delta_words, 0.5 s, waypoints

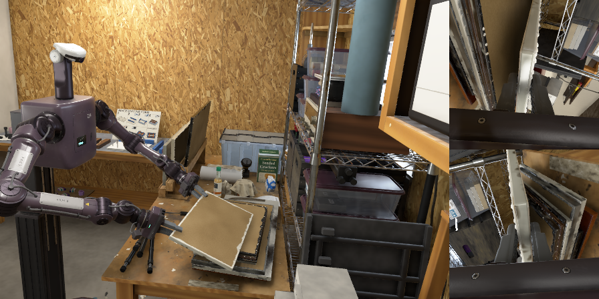R -137 655 1192, 91 40 13, -41 91 10, 17. L -59 655 1524, 75 39 -53, 41 -91 -9, 16. Base. Camera 861, 1 27 96, 100 -6 0

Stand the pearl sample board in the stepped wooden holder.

R right 46 up 75 near 11 tipaway 4 tipleft 16 close 16 L right 47 up 76 near 11 tipaway 4 tipleft 16 close 16 B500500500
